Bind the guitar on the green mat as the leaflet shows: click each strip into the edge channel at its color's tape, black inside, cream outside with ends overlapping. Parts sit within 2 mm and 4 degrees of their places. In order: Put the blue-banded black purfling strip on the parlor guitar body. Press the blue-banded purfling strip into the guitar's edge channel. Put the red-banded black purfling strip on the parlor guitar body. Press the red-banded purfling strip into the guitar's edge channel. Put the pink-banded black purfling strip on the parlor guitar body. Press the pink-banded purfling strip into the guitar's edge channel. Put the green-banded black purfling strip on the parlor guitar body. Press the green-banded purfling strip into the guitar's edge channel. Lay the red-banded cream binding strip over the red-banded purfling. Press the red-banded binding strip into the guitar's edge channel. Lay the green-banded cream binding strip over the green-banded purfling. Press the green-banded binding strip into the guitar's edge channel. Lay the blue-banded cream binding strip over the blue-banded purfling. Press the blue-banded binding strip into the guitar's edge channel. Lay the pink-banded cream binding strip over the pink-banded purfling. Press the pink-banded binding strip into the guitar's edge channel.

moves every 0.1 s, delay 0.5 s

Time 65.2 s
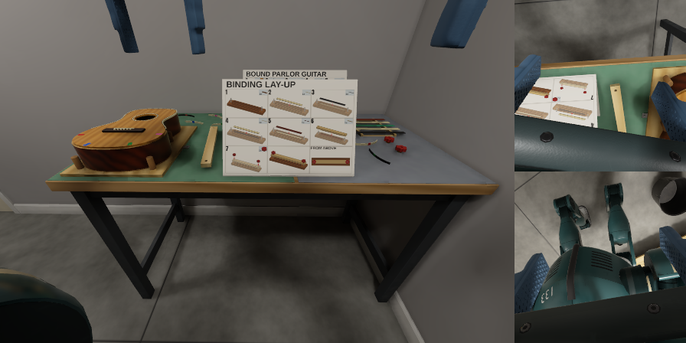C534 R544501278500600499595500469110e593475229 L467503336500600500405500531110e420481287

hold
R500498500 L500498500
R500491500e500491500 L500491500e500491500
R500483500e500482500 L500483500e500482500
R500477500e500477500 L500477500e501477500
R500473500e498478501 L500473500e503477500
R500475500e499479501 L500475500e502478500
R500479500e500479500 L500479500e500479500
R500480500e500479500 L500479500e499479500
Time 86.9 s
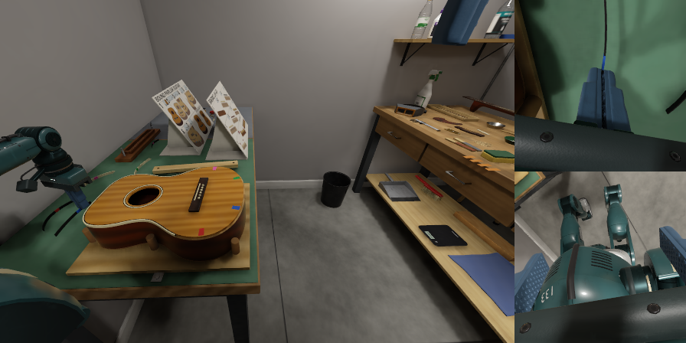C534 R544501278500600499595500469110e593475230 L373598359500600500405500532001e380547284

L558495488499539500500
L561500488499540499500
L562502489499540499500
L561501488500539499500
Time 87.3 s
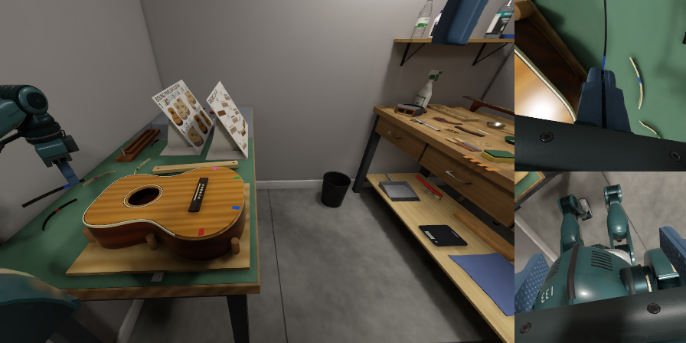C534 R544501278500600499595500469110e593474230 L383579357500600500439500579001e381545285

L561501488500539499500e510508517
L561501488499540499500
L561501489499540499500e518509526
L560501488499539499500e519502526
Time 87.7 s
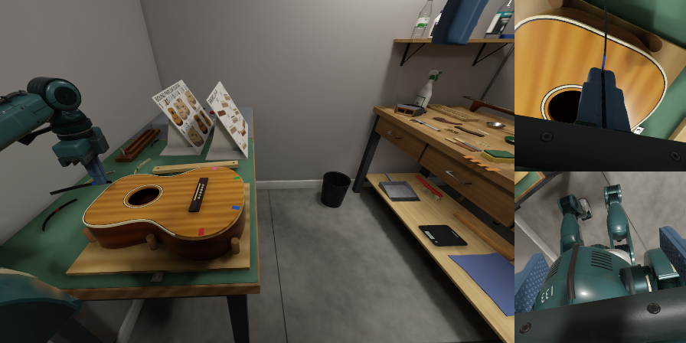C534 R544501278500600499595500469110e593474230 L408577352499600500494500600001e381546286

L560500488500539499500e520495526
L560500488500539499500e524490528
L560501488500539499500e528489529
L560502488500539499500e532488529
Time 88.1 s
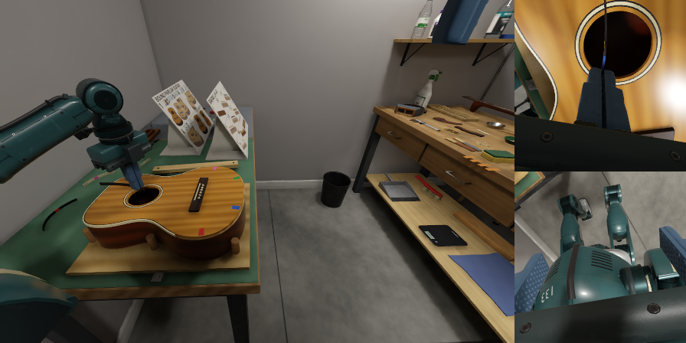C534 R544500278500600499595500469110e593474229 L437577346500600500556500583001e387550295

L559503489500539499500e534490528
L557505489500538499500e538488527
L553508490500535500500e537495523
L544511492500528499500e534499518
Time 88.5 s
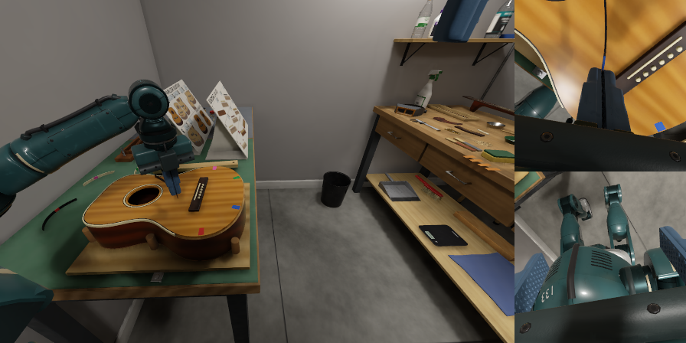C534 R544500278500600499595500470110e593474230 L460577342500600500590500544001e397547307

L532517493500520499500e523506511
L518515496500511499500
hold
L501502500500501500500
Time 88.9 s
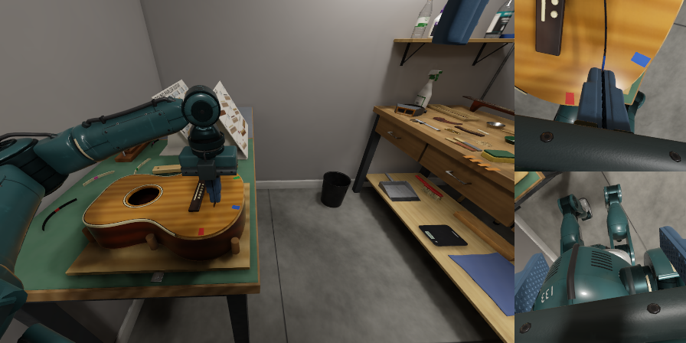C534 R544501278500600499595500469110e593474229 L484579337499600500599501490001e413543318

hold
hold
L499503503500501499500
L498506505
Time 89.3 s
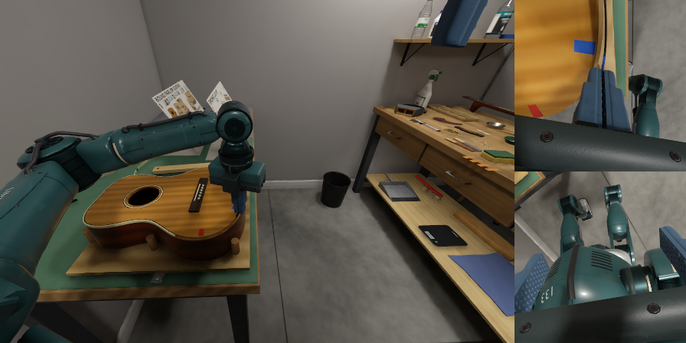C534 R544501278500600499595500469110e594475229 L493585335500600500595500470001e420545322

L498507504500501500500
L498506502
L497505500
L496503500
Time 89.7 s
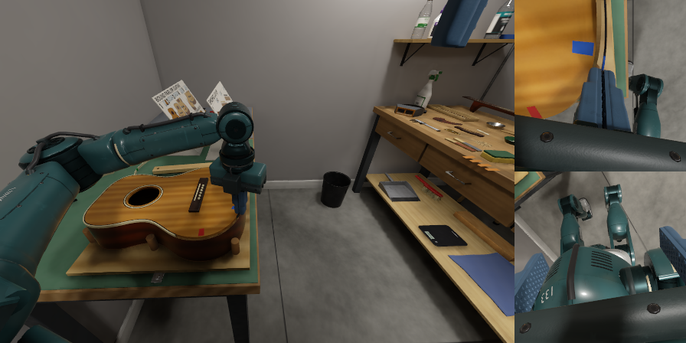C534 R544501278500600499595500469110e594475230 L493585336500600500595500469001e420545322

L497501500
L499501500
L499502500
L499503500
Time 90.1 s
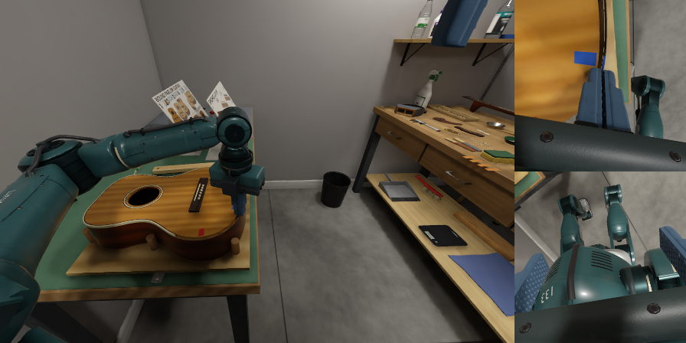C534 R544501278500600499595500469110e593475229 L492588337500600500595500468001e419546321

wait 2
L500501500500500500521
L499498500
L498495500
L498493502
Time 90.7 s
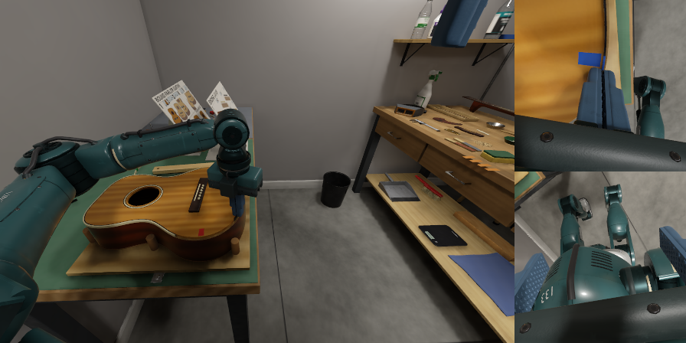C534 R544501278500600499595500469110e593475230 L491588337501600500595500468001e418547321

L496496510
L494499518
L495502514
L497504505
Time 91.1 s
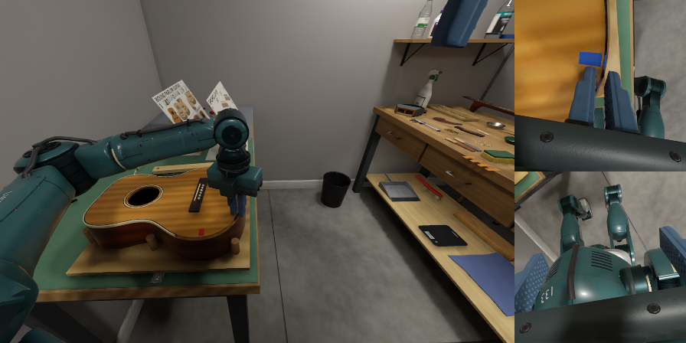C534 R544501278500600499595500469110e594475229 L491587337501600500595500468022e418546321

L499505501
L500505500
L500504500
hold
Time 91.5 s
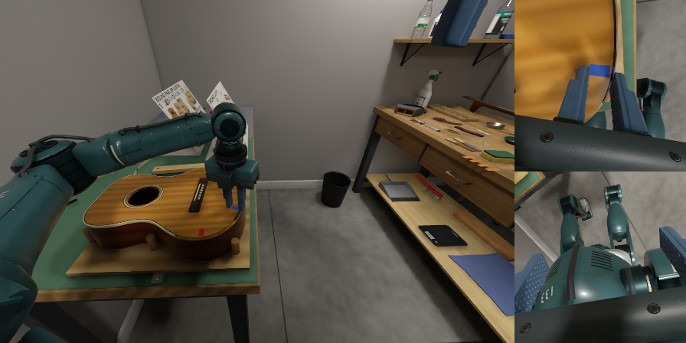C534 R544501278500600499595500469110e594475229 L489587342501600500595499468022e418546320

hold
L500499500499500501500
L499494500
L492486500500498500500
